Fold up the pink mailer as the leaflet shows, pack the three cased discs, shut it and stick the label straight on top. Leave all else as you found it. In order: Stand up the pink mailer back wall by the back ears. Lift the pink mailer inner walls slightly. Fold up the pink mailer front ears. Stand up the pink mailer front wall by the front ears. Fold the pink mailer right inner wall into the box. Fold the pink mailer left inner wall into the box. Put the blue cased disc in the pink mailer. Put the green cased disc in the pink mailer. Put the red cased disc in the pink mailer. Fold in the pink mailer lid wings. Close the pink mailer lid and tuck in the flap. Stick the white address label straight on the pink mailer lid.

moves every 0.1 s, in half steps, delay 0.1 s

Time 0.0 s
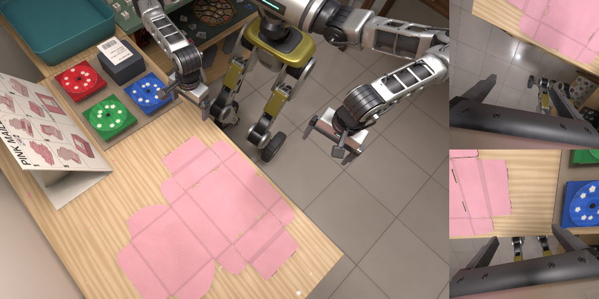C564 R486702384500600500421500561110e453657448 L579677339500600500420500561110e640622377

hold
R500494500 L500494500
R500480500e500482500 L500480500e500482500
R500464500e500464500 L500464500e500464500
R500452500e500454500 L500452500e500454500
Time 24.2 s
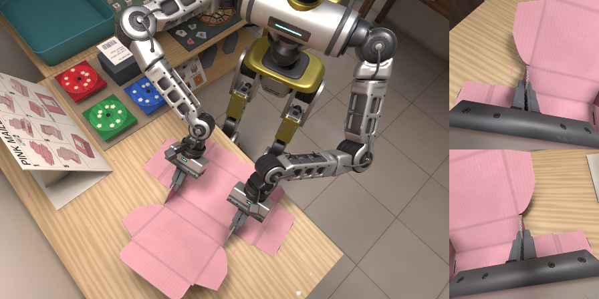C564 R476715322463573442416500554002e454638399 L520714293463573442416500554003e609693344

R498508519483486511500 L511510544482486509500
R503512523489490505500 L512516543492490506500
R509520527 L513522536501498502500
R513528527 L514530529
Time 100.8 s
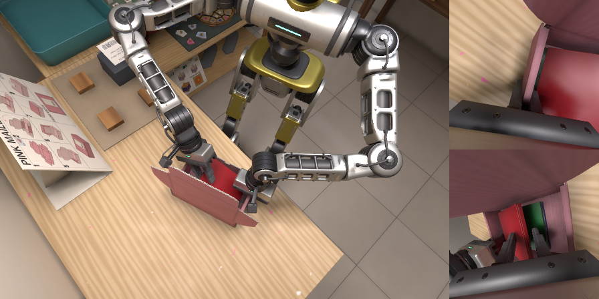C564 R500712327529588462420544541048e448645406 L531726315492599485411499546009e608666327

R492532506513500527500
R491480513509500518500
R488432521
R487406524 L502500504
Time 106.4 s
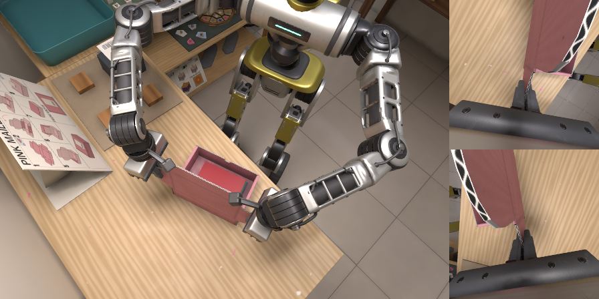C564 R470690324519598492459500409002e453636400 L528690294482598510548500588002e600648323

R508500516488528504500 L508500516491472504500e546502497
R508500516490536503500 L508500516493466504500
R508500512496538500500 L504500513497464504500
R506502508499538498500 L504500512501462502500
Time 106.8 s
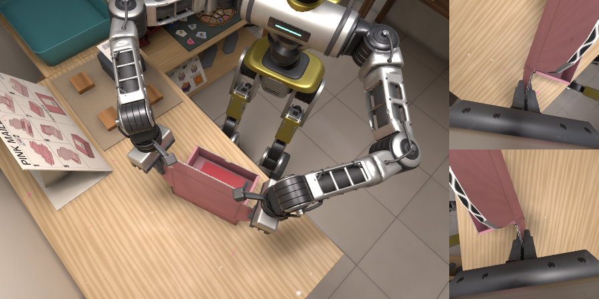C564 R471690326514598483440495420002e448635406 L530690297477597501528505596003e608649323

R509500509499538498500 L504500512501460502500
R509500509499538498500e493490512 L502500513501460502500
R510500506499540498500e495488512 L499500512503462501500
R510500506499540498500e497486508 L499500512503462501500
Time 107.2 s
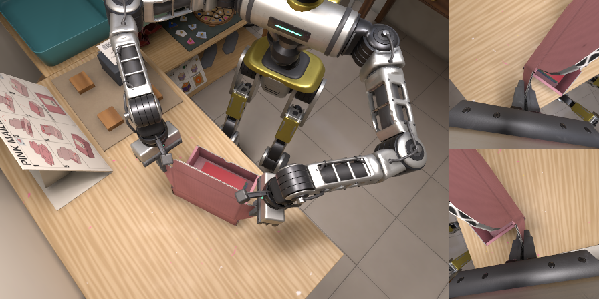C564 R473690328510597479420495440002e447634409 L530690300476597495500505600003e611650323

R512502505499538498500 L499500512503462501500
R512500505499538498500 L499500512503462501500
R512500505499538498500 L497500513503460501500
R511500504499538498500 L496500511503460501500
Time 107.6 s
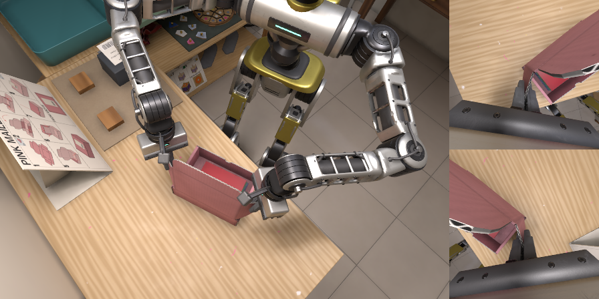C564 R475690330504597476405496468002e446632410 L530690302477597489468503595003e612651323

R512500501499540498500 L495500512500462500500
R512500501497540499500 L494500510500462500500
R512500501497538499500 L494500510501462502500
R513500500499538498500 L494500510503462501500e488494499
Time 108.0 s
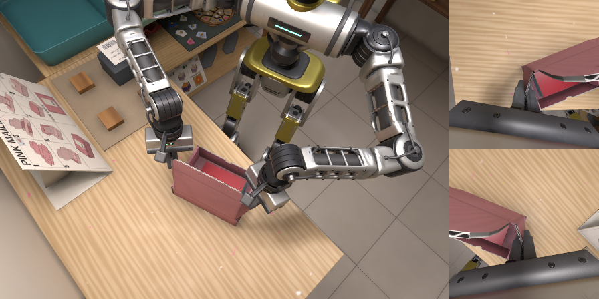C564 R477690330499597475400497493002e447631409 L529690304480597484446503584003e610651323

R513500500499538498500 L495498512503462501500
R513500498499538498500 L494498510503462501500
R510500497497538499500e510488488 L491500509503462501500
R510502497497538499500 L490500507503462501500
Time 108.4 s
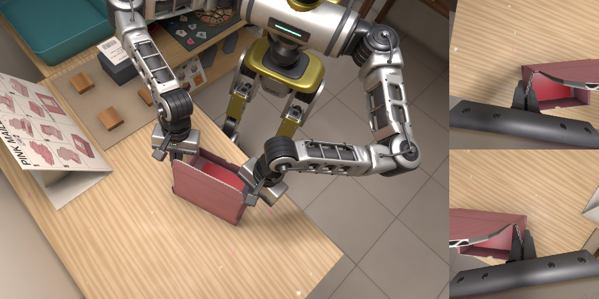C564 R480690330493597476403499525002e449629406 L527690306484597479422501563003e607651323

R512500496497538499500 L490500507501462502500
R511500495497538499500 L490500507503460501500
R512502496496536500500 L492500506501464502500
R511508504487526504500 L499506512490476507500
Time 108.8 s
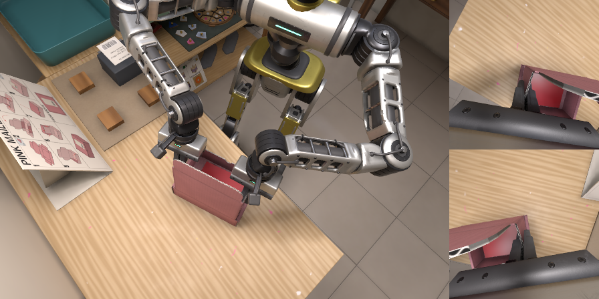C564 R482690329488597477412500547002e452629403 L525691307488596476409499542003e603651323

R512514514475514512500 L507514519477488512500
R511520522468504516500e486498521 L511518522470494515500
R509522522466502517500e488502517 L511520522468498516500
R509522522468500516500e492510511 L511520522468500516500
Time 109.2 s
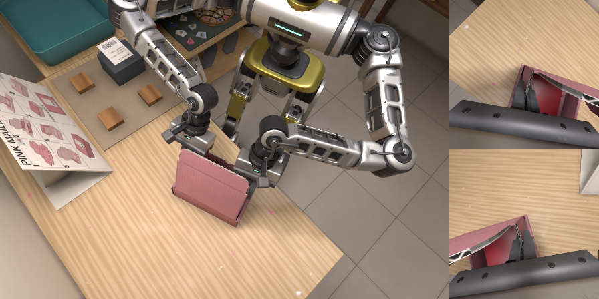C564 R485693333476587457415502552002e449628406 L527694311479587455407497537003e609655324

R509524522468500516500e494518505 L511520522470500515500
R507526519469500518500 L509522518469500513500
R505528515469500518500 L509526513467500514500
R504530513469500518500 L508528512467502514500
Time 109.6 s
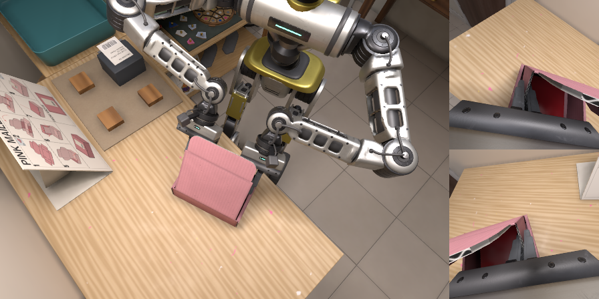C564 R487698336466570437414504551002e448633407 L529698315469570436408495539003e613661325

R505532515467500519500 L508528512467500514500
R505532515469500518500e513548480 L507526514468500516500e503532510
R505528515470500517500e516546479 L506524513470500515518e500528509
R503518510482500509500 L504512507482500509500
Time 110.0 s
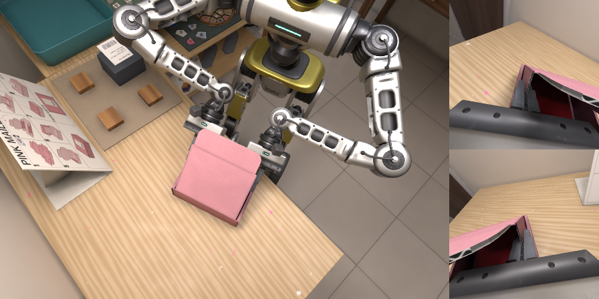C564 R488704339459548422413505549002e450643403 L530704318462548421409494541007e614668327

R502508504 L502504504
hold
L503498505
L521482534500502500500
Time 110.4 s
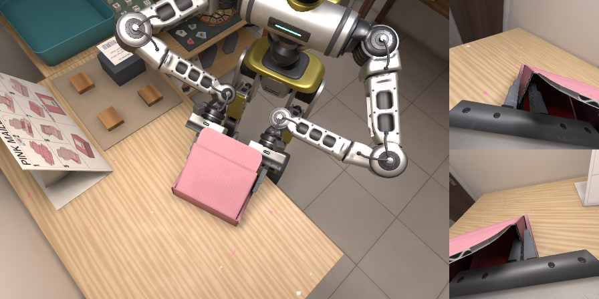C564 R488704340459545421413506549002e451645402 L531704319461546420409494541021e614669328

L541470560501504502504
L544476539507514505500
L535490498513526509506e604456507
L528496475515532513500e626438516
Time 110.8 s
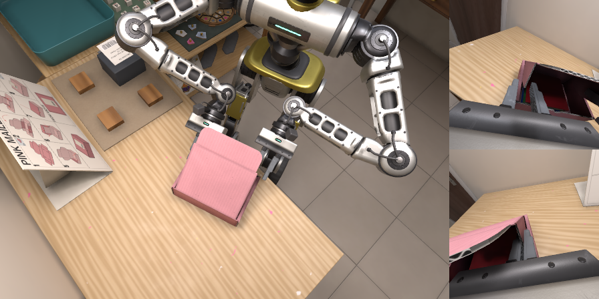C564 R488704340459545421413505549002e451645402 L539700326451548427414489550027e627665329

L528496475517534512503
L526494476517534512500
L524494477515534513506
L515494477515534513500
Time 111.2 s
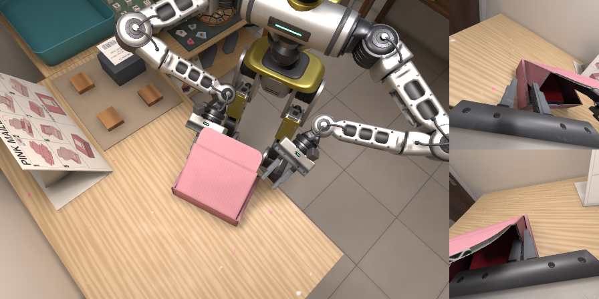C564 R488704340459545421413506549002e451645402 L544699320432550447430475567036e651654337

L505494478517534512509
L492492479517534512500
L483492479515534513508
L479492481515534513500
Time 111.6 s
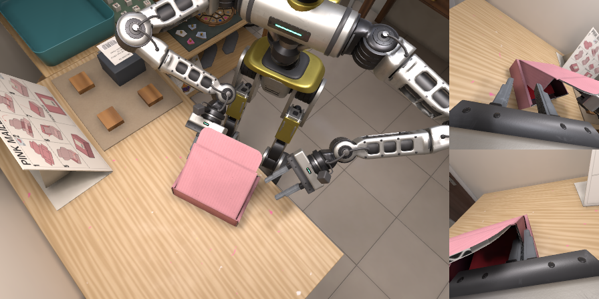C564 R488704340459545421413505549002e451645402 L544698316417548471451462578053e657647341

L480490483515532513509
L482488478513530513500e446422464
L485488474513530513509
L487492478517532512500e440462469
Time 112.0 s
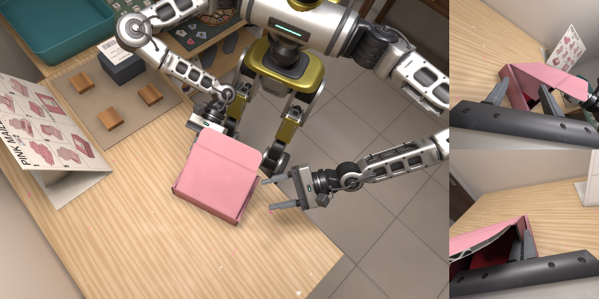C564 R488704340458545421413505549002e451645402 L540696311409541496474450582071e646633334

L486490480517534512508e446488473
L485492483516534510500e452514475
L482492482515534513507e452534475
L467498483515534513500e437546473
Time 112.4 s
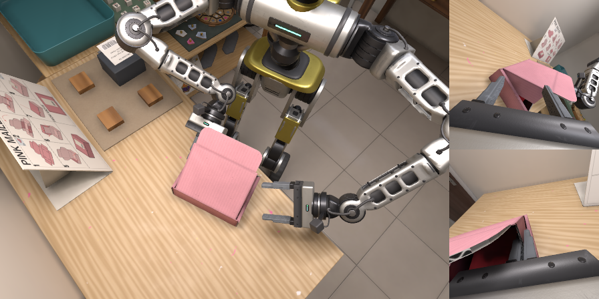C564 R488704340458545421413505549002e451645402 L536693306409531527502438578086e635634328

L448508486515532513507e416560470
L437514489514530511500e396566476
L435516490514528511500
L430520499512526510504
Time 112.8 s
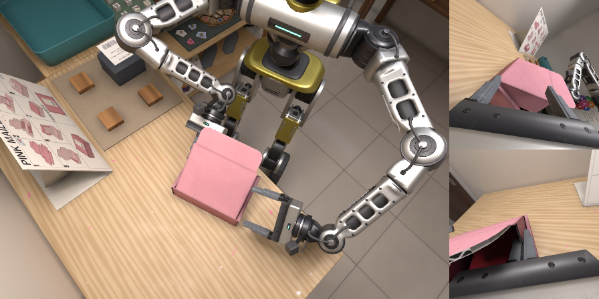C564 R488704340458545421413505549002e451645402 L525696304415521547521431570093e614647323

L423528516509520509500
L425532528507514505500
L444534536504506503500
L469530533
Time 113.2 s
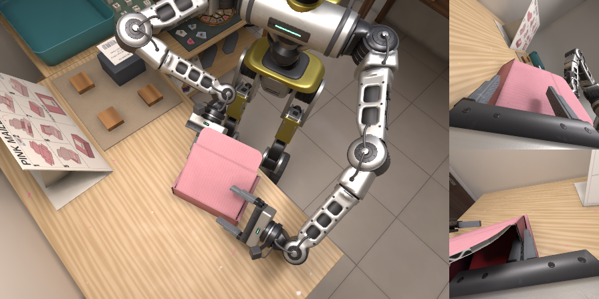C564 R488704340458545421413505549002e451645402 L510703310420515558532429562097e595659326

L488516517
hold
hold
R500502500500500500518
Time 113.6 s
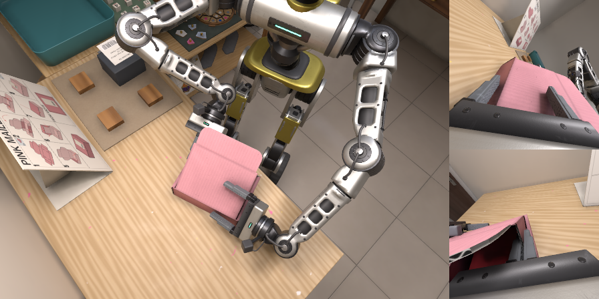C564 R488704340458545421413505549003e451645402 L509704312420515558532429563097e595660326

hold
hold
hold
R501498502
R512486532502500499500
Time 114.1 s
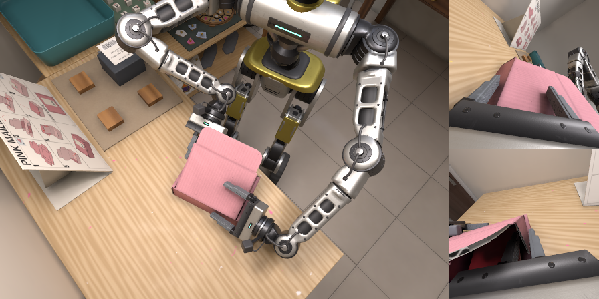C564 R488704341458545421413505549020e451645402 L509705312420515558532429563097e595660326

R525472568504500498500e498494505
R517476565513498494500e487480518 L501500502
R497492539524496486497e472468538 Le500500500
R484502521530496480500e463462556
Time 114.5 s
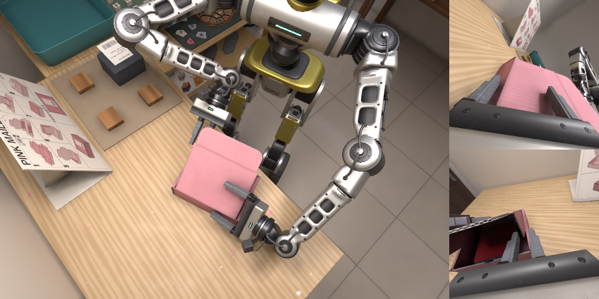C564 R491701351462555425413505548017e447641407 L509704312420515558532429563097e595660326

R483502520532494480500e469458558
R483502520534494479497 L502504504489502501500
R483502520534494479495 L504508507477504503500
R483502520533494481500 L505508506479504502500
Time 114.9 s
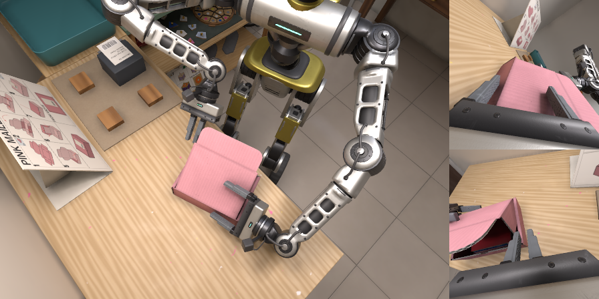C564 R487701356475576440412507546012e441633419 L509705312420518557533434568097e596658325

R483500520533494481500
R486498521532494480500
R493496521532494480496 L500502500
R512484521532496480500
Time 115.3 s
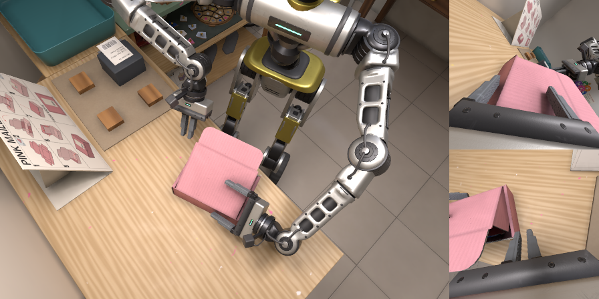C564 R484701360489591459411509544007e439628428 L509705313421521557534437570097e597657325

R537472520535496480500
R554462523535494480500
R561458523533494481500e520470468
R563454523532494480500e522472467
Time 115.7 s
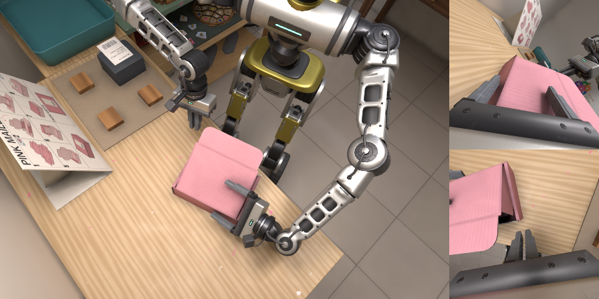C564 R496692365506599485410512543007e442623423 L509706313421521557534437570097e597657325

R563454524534494479497
R563454523534494479500
R562456521534494479500
R557468507534494479500
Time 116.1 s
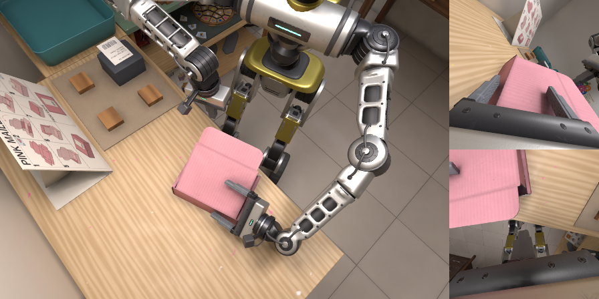C564 R507683369519598507410515542000e446620416 L509706313421521557534437570097e597657325

R552480492533494481500
R547492477533494481500
R541500466532496480500
R539504463532496480500
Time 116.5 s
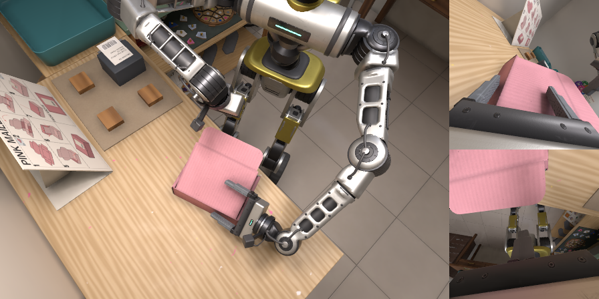C564 R518681364534588534411518543000e453624403 L509706313421521557534437570097e597657325

R539504461532494480500
R539502461532494480500
R539502461530494480500e564534439
R538508459524496486500
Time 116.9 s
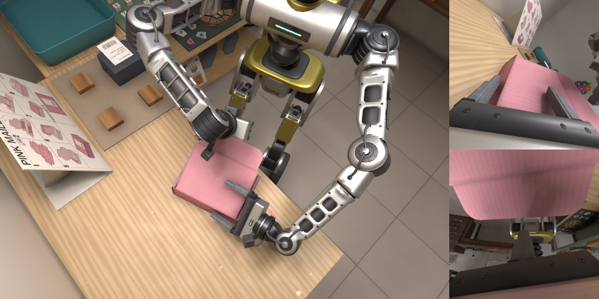C564 R527681356543572555412520543000e465633389 L509706313421521557534437570097e597657325

R535516458515498490500 L500502500498502501500
R522524469 L501502502496502500500
R507532483 L501502502492502502500
R500536500495502503500 L501502502
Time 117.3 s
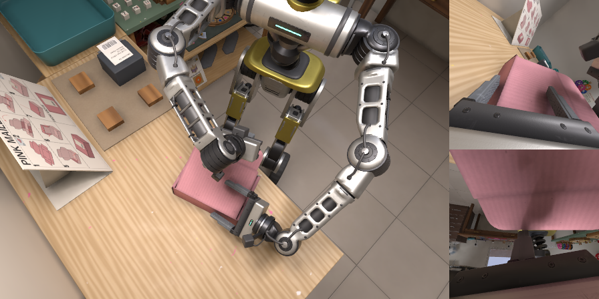C564 R531687350545568558412521543000e475639382 L509706313421522557535440571097e597657325

R502536508491504504500
R501536506487504509500
R499540503481504512500
R496540496477506512500
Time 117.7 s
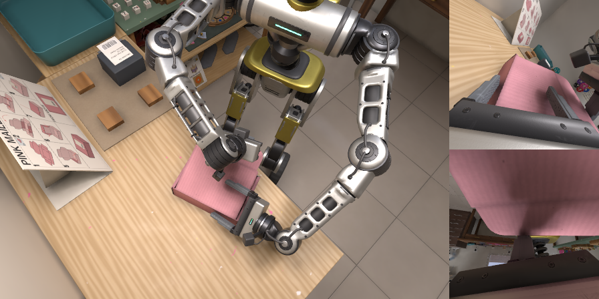C564 R532693352543575551412521543000e471639384 L509706313421522557535440572097e597657325

R493540490475508512500e478486515
R489538483475508512500e482486513 L500500504
R487536478475508512500e488488508
R482532473477506512500
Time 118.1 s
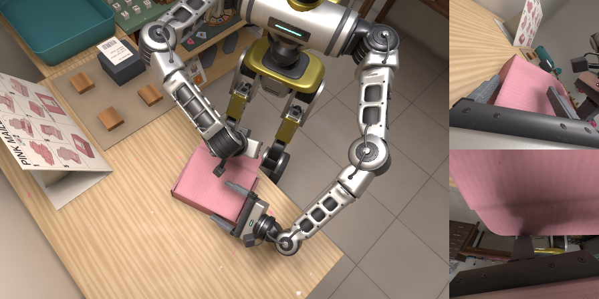C564 R532701351538585537412521543000e468637386 L509706311420523555534442574099e597657325

R480528468478506511500
R479524466480506510500 L504500516505506497500
R483520470482506509500
R476514465477508512500 L502502513497506499500
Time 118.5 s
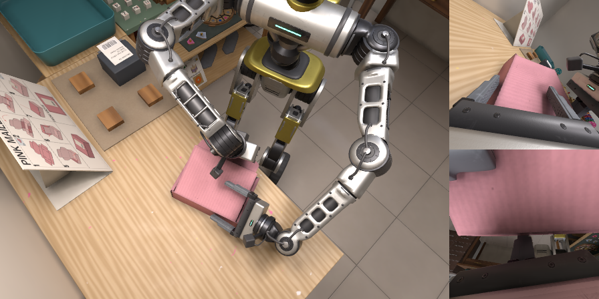C564 R529706347534591525412520543000e467637387 L509706312420523556534440573098e597657325

R470508457470508515500 L503506514491506500500
R474506461470508515500 L504508513487506502500
R483506470472506512500 L504512512485508501500
R489504483479504508500 L504514512479508502500
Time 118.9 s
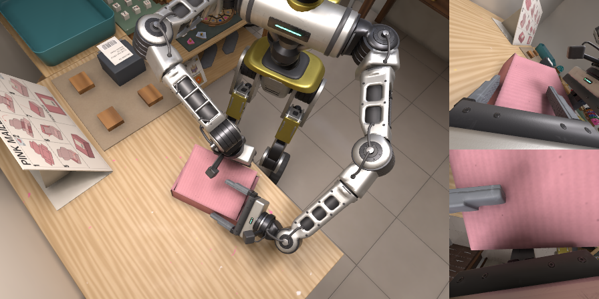C564 R525709340526596506412521543000e465633389 L509706313421526556537446576097e598655324

R494500492489502505500 L504514512474508502500
R496498493491502504500e501484502 L505516511471508501500
R497496495491502504500e503480501 L505518511473506500500
R498494496491502504500 L504518509478506500500
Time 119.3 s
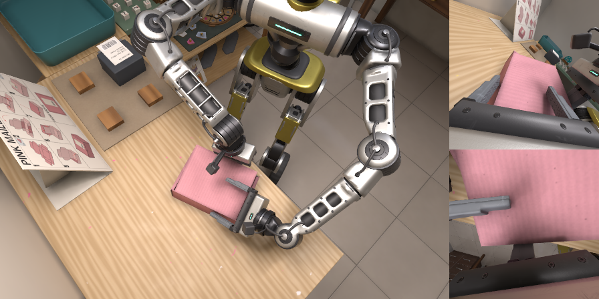C564 R525710340523597500412520543000e465631389 L510707314423534554540461583097e601651323

R499494498493502504500 L504518509484504499500
R499496498
L503512505495502498500
hold
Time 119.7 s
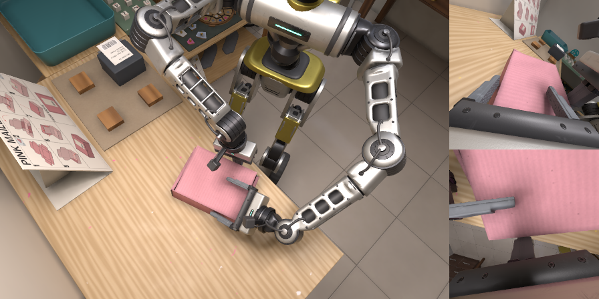C564 R525710340521598497412520544000e465629389 L510708315423537552541467585097e602650323

hold
R493474517
R485450537 L502508504496502500500
R472436543 L502510504487500500500
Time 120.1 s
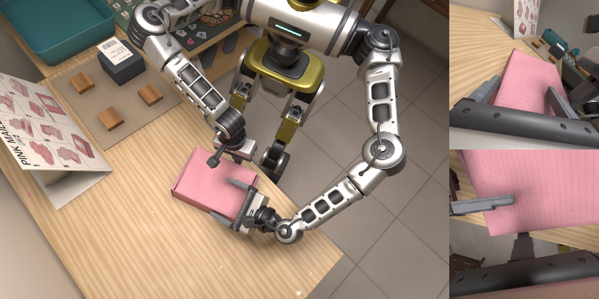C564 R523703345521598496412521543000e462626393 L510709315423538551542469585097e602650323

R464436531495498498510 L503514501477498503500e514482497
R470452497473490486500 L502516499470498503500
R475468468449482474518e437516571 L502514499470500506500
R469468455435478472500 L500512500476500505500
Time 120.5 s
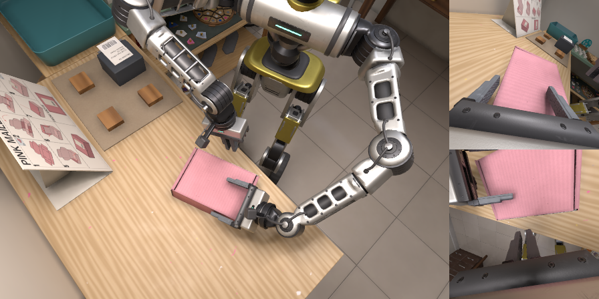C564 R517694344531593479413536532028e451624405 L510711315422544544541485590097e605647323

R457458454429482477514 L500508500485500505500
R442448460426488485500 L502510499
R428442467425492493506 L501510497497500499500
R412438476427496501500 L500506496504500496500
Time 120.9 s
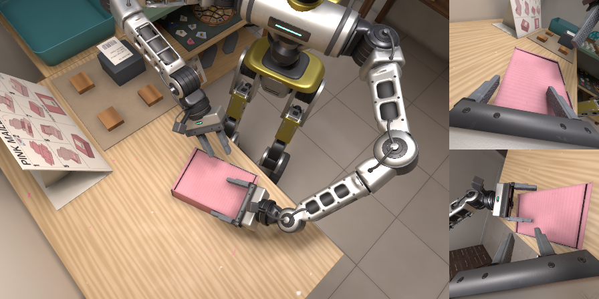C564 R505683336545566440416554497048e439632426 L510710315420544541542491590097e607647323

R403436488429500511500 L498498492513500494500
R398440501435504517500 L495490489519500493500
R397442513441508520500 L496478488519500493491
R395448523446510527500 L512452483508500494500
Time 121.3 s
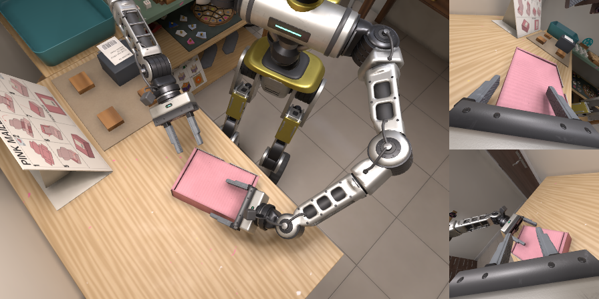C564 R484670336538534414411538476048e435639448 L510709313423543547541478588088e603647323

R398454528451512531503 L524432481495500494471
R406460535457512535500 L526452485484500490500
R410466540463512534500 L520486490479502486470e518460500
R411470546465510537500 L516504492473504482500e509472500
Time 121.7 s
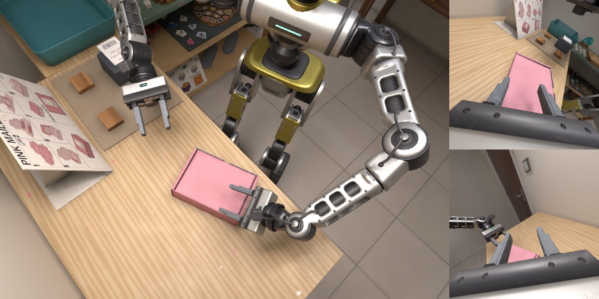C564 R464661343525512404403507476051e437645466 L515700310426552543540483590030e608637323

R409472554467512546500 L518508491470504479470e508466503
R409474565469512551500 L519508493470504479500e504462504
R413480572473512554500 L519506493470504479500e503462505
R420488578477510558500 L513506494477504485500e498470505
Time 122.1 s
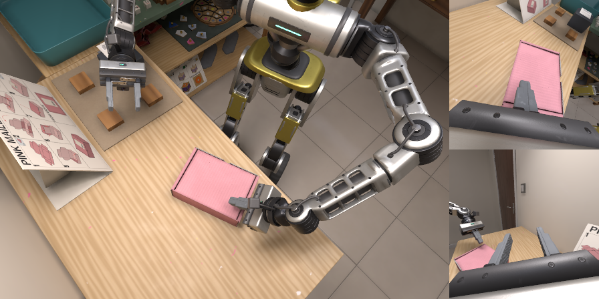C564 R445656357516497401407467486051e442642481 L518701309437571531541497591000e609629323

R425494582480508563500 Le499486503
R431504586486504567500 L502502499497500499500
R439516588494500568500
R447524591500496567500e528466533 L500500500
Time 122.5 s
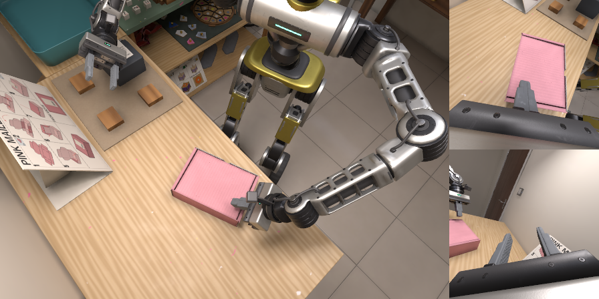C564 R430657375515494401433426495051e449635491 L519702308439574528542500591000e609628324

R453534595504492567500
R460540596510488564500
R463546596513484558500
R467550596517480552500
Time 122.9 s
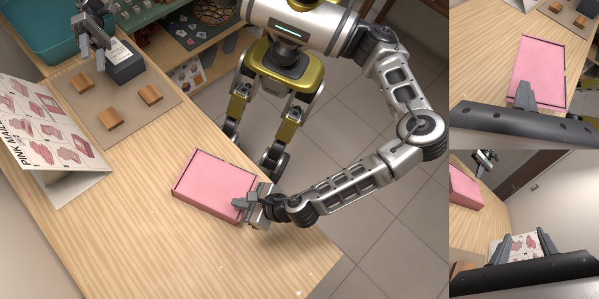C564 R421665396523509403476404486051e453629496 L519701308439574528542500591000e609628324

R470552597520478548500
R474552600521476543500
R477550603523476538500
R478548605524474530500
